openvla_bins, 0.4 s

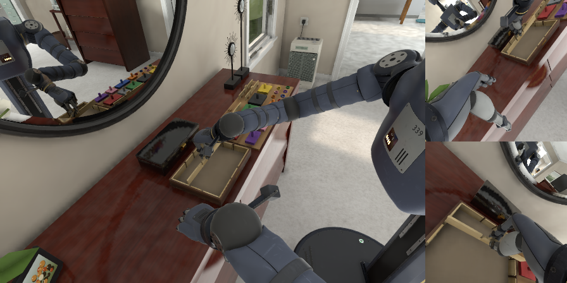R -28 49 867, 6 66 75, -83 -39 40, 1, tips 16 37 124, 24 52 126, 6 53 125, -10 43 56, -22 42 51. L -6 217 533, 8 76 65, 64 46 -62, 96, tips 15 12 123, 21 -106 124, 4 -106 125, -13 -107 122, -28 -104 102. Base. Camera 1461, -9 -75 -65

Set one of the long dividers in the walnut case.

129 130 131 118 122 124 0 128 128 128 128 128 128 128 128 128 128 128 128 128 128 128 128 128 128 128 128 128 255 128 128 128 128 128 128 128 128 128 128 128 128 128 128 128 128 128 128
